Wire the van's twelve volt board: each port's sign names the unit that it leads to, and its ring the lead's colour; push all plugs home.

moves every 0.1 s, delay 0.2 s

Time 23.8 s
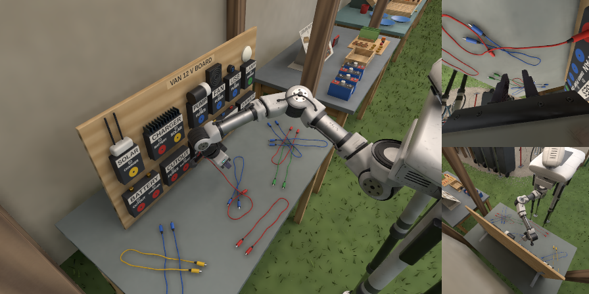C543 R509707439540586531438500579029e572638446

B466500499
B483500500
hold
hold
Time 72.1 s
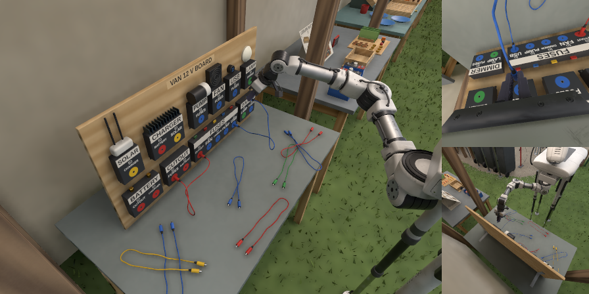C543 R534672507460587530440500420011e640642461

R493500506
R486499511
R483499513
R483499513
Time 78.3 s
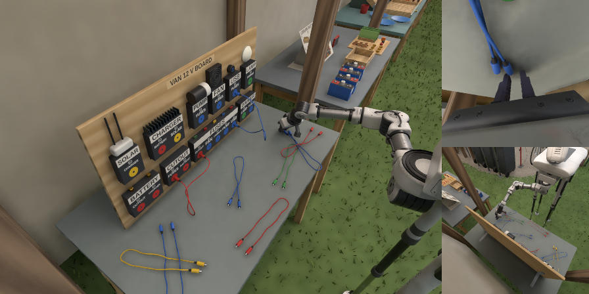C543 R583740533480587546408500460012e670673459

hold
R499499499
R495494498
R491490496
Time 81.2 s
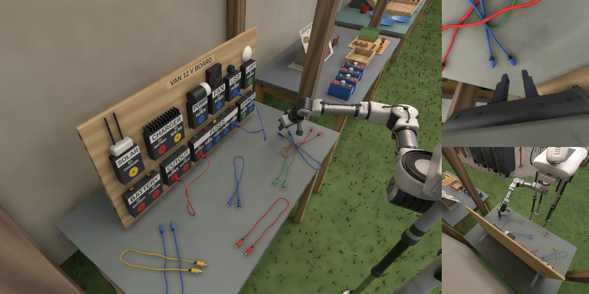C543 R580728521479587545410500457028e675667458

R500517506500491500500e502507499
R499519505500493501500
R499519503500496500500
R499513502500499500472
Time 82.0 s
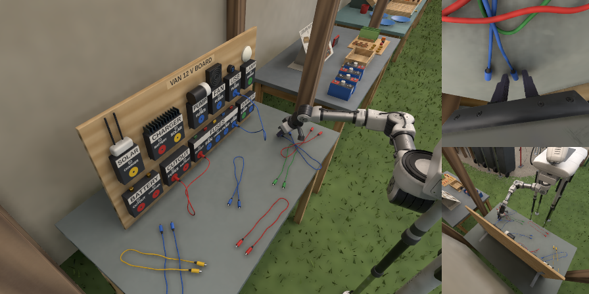C543 R580740524471587541418500443020e674674458

hold
R500497500
R500486500
R500473500500499500500e502484500
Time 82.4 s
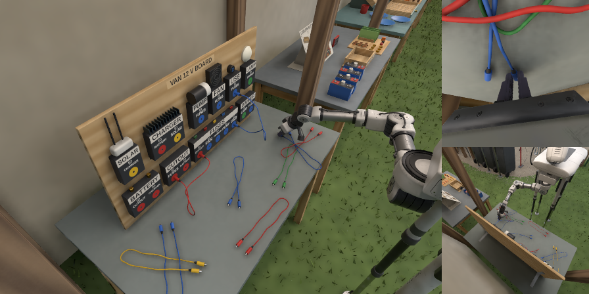C543 R580740524471587541418500443012e675674458

R499462500e502479500
R499457501501499501500e502478499
R498456503502498501500e504480498
R498457503502498502500e503481498
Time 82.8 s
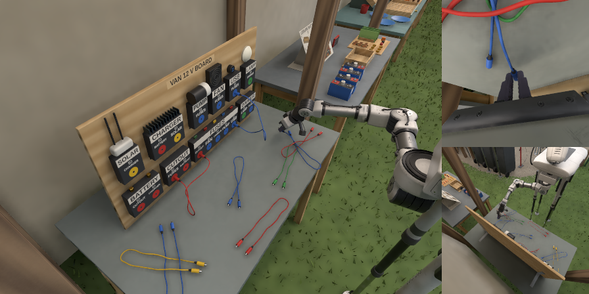C543 R579727524471586541418500442012e676666457

R498458503502499502500e502482498
R497458503502499502500e500481498
R497457504502498502500e499480498
R498458503502498501500
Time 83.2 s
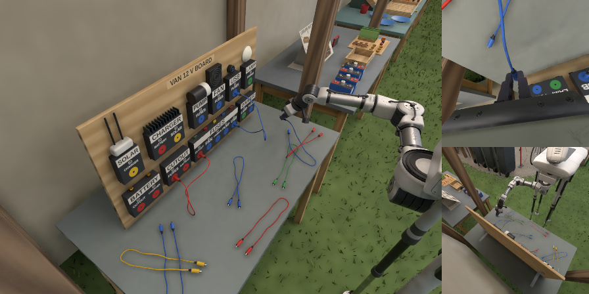C543 R579709526468584543420500440012e676658457

R498457504502499501500
R497457504502499502500
R497458503502499502500e497484498
R498458503502499502500e497481497
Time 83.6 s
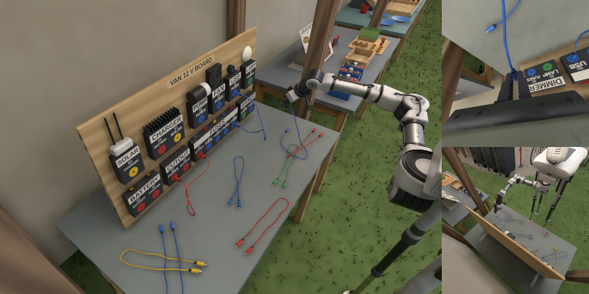C543 R578690527465582545421500439012e675651456

R498458503502498502500e496482497
R498458504502498502500e494484498
R497458504502499501500e492484498
R498457503503499501500e492484498
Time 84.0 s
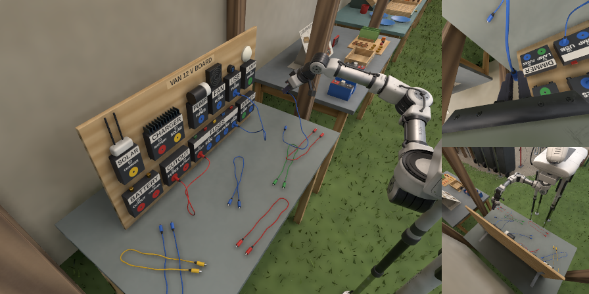C543 R577672529462580546423499437012e674643455

R498457503503499502500e492485498
R498458503502498502500e491485498
R497458503502498502500e489484498
R497458504502499502500
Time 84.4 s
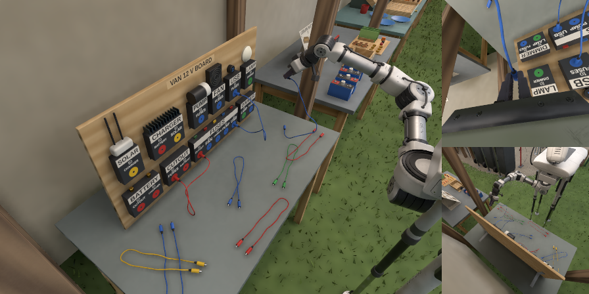C543 R576654530459577549424500436012e670637454

R497457503502499502500e485492501
R498457503502499502500e483494502
R498457504502499502500e480495503
R497460502502499502500e480493501
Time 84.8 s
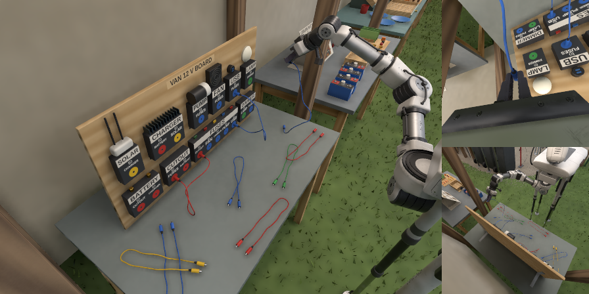C543 R575635532456575549425500434012e664632454

R493472490502498501500e487495501
R489487477501497500500e495503503
R487513467499497498500
R486536460497498497500
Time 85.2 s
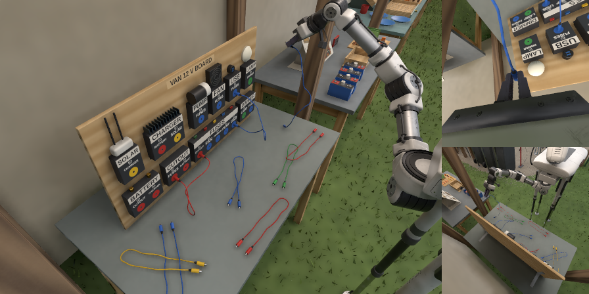C543 R573621529453573550427500432012e658631455

R486547457496498497500
R486548456496498497500e514518503
R485548456496498496500e510515502
R485547456496498496500e506514503
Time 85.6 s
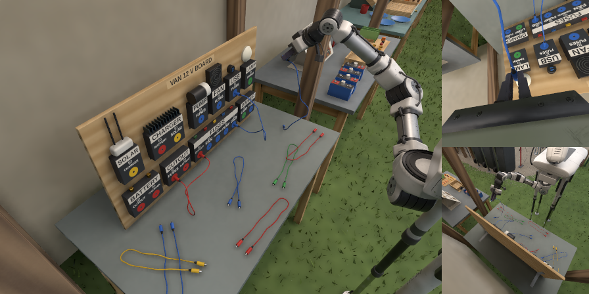C543 R566635512454576546429500429012e664639457

R485547456496497496500e503515504
R485548457496497496500e499514504
R482549461497498497500e494514505
R477550466497498497500e487515507
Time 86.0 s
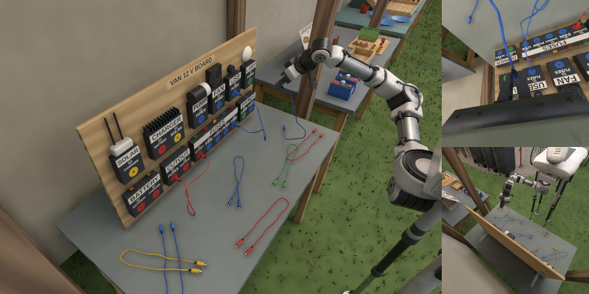C543 R559655494457581541432500427012e666645458

R473551471497497497500e482516508
R470552477497497498500e476517508
R467552484498498498500
R464552489499498498500
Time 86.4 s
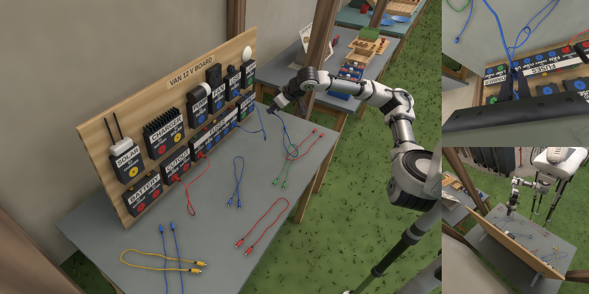C543 R549677480459584536434500425012e658652461

R463552493499498499500
R462551495499498499500e467523504
R461547499499497499500e463519501
R459541504e463520500
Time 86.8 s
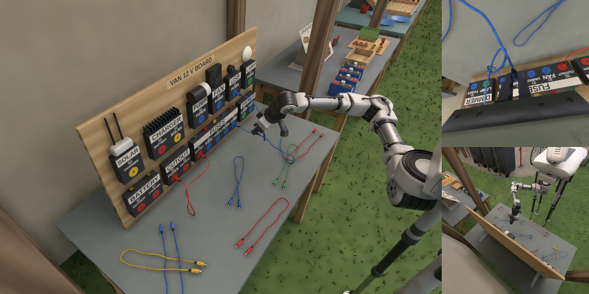C543 R533700475460586532436500423012e643662464

R463530510499498500500e467515498
R470517514500498500500
R482508512
R491502507
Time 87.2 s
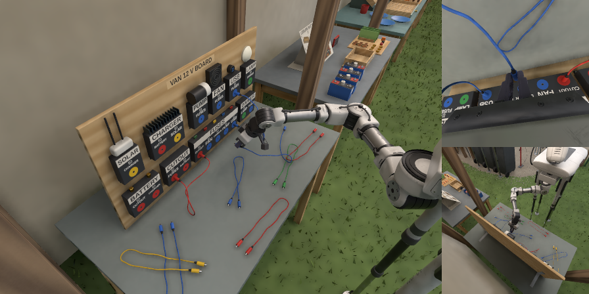C543 R517716478461587530439500421012e629668464

hold
hold
hold
hold
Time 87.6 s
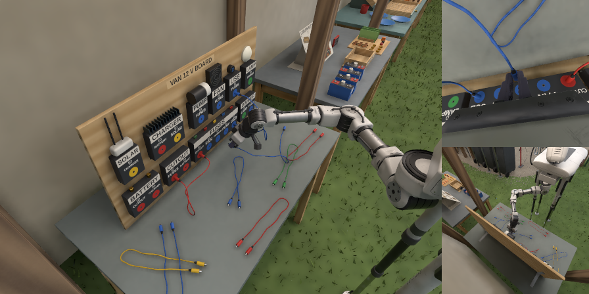C543 R513717480460587530440500420012e627669463

hold
hold
hold
hold
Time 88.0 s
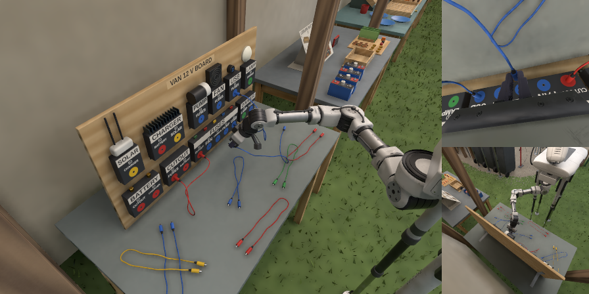C543 R513717480460587530440500420012e627669463

R492499505
R485499510
R482500512
R483500512
R486499510
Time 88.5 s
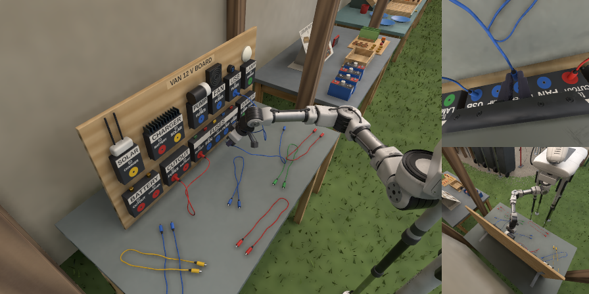C543 R509717484460587530440500420012e622669462

R489500507e490499497
R492500505e492496498
R493500505
R493499505
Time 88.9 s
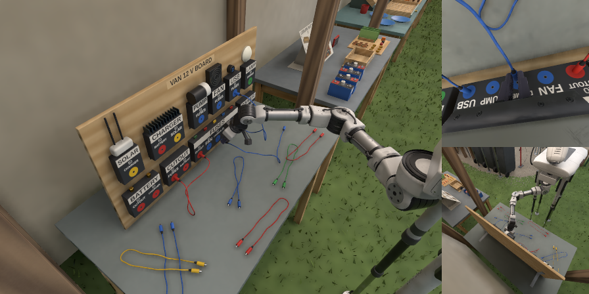C543 R504717488460587530440500420012e616669461

R493499504
R494501504
R493501505
R491501506
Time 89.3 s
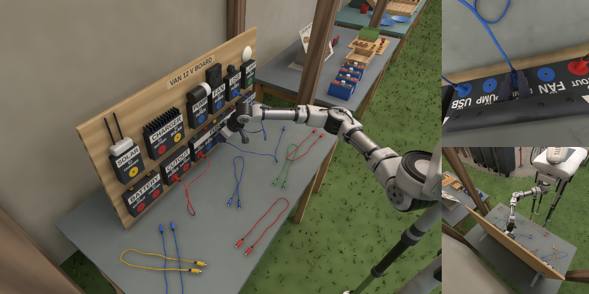C543 R501717489461587530439500420012e613669460

R490501506
R492501506
R494500504
hold
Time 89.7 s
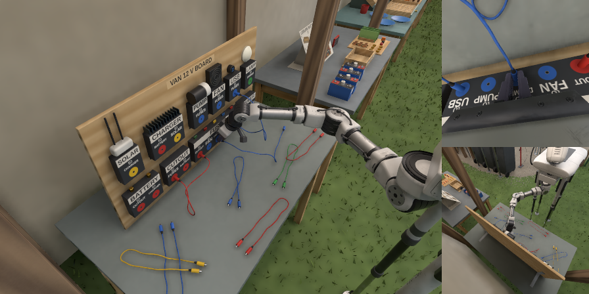C543 R500717491462588529439500420012e611669459

hold
R497500502501500501500
R499499501500500500517
R499499500
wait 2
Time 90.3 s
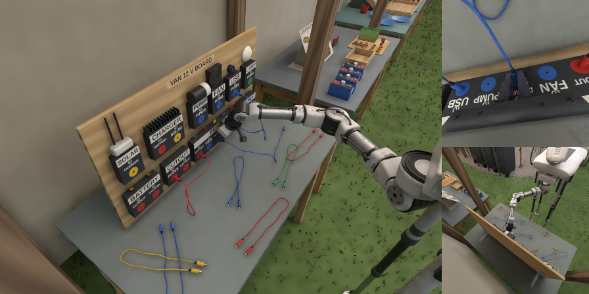C543 R500717491463588529440500420015e611669459

hold
hold
R502499499
R510489494
R519477487
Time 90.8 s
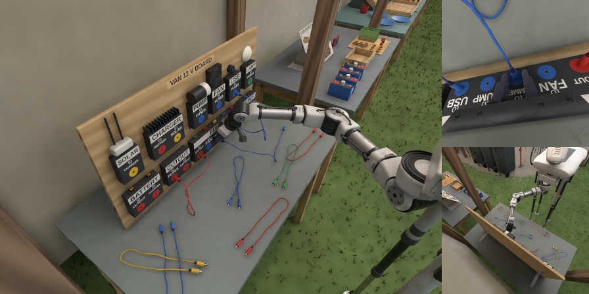C543 R500717490462588529440500420029e611669459

R526469482
R531469480e530480507
R543477481500504500500
R554487483500507500500
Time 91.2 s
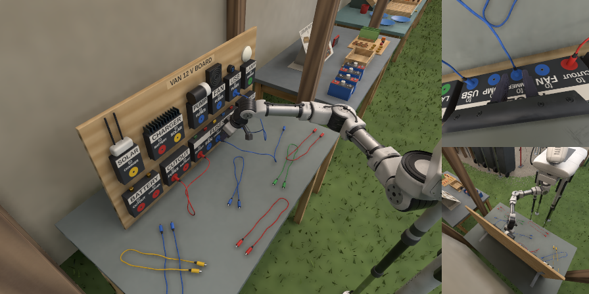C543 R508707485462588530439500420029e622663462

R562497486499509500500e554496505
R565504488499511499500e556498502
R567508490500512499500e556499498
R567509493500513500500e556501494
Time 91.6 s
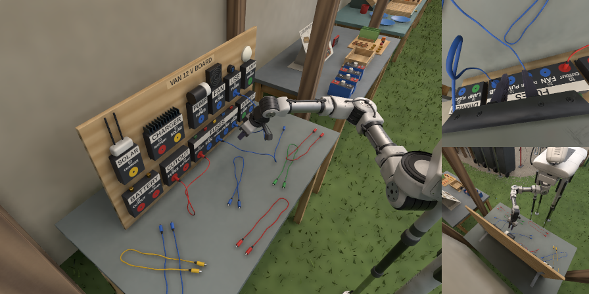C543 R531702477465587533431500427029e644661464

R567510505500517500500
R564512518500521500500
R555515534499524500500e536507490
R544515548499526500500e522505493
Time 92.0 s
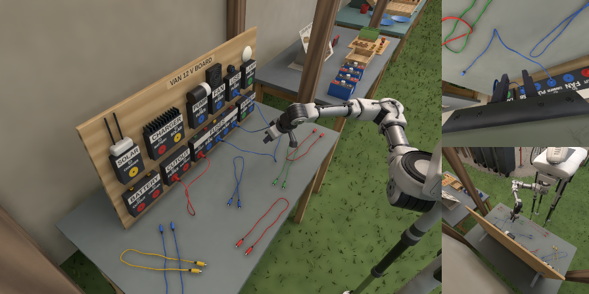C543 R560706476472587541417500444029e668662460

R532514558500526499500e506503498
R523515562501525499500e495504502
R515513564501524500500e483506506
R512513565501524500500e478505507
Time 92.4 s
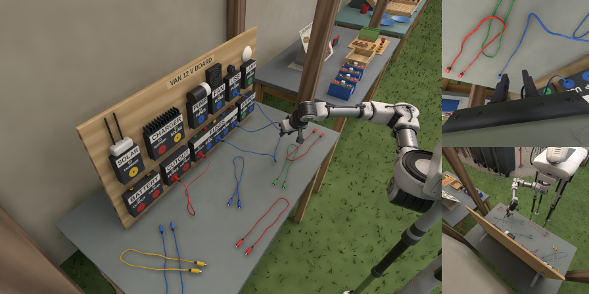C543 R577712497489587548402500478029e672665459

R511514563501524500500e472506508
R510516559501524500500e468509508
R507519542501521500500e471509507
R504522523501516500500
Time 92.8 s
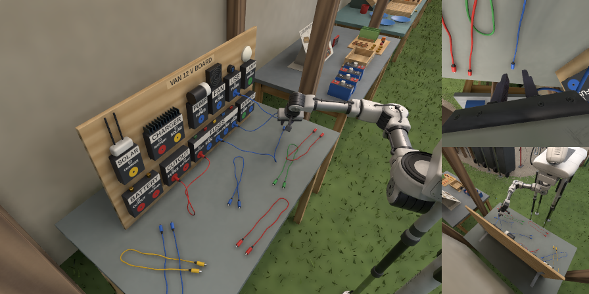C543 R583719524507587549401500514029e661668462

R501515511501510500500
R500507505501505500500
hold
hold
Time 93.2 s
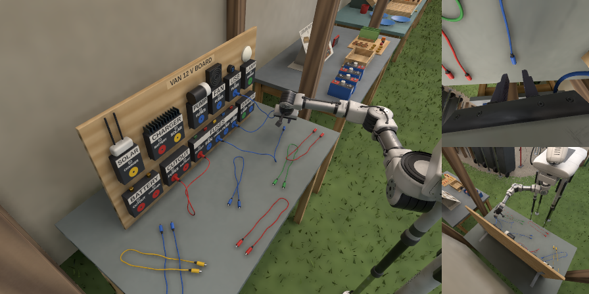C543 R586726534517587547406500535029e654671463

hold
hold
R501511503
R503522505
R503527505
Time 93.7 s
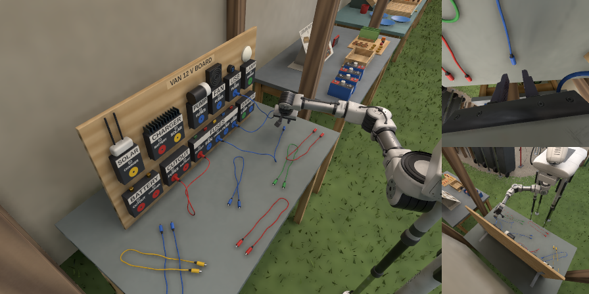C543 R586726534518587547406500535029e654672463

R502523505
R501519503e499507499
R501515502500499500471e498505500
R501509501e499504500
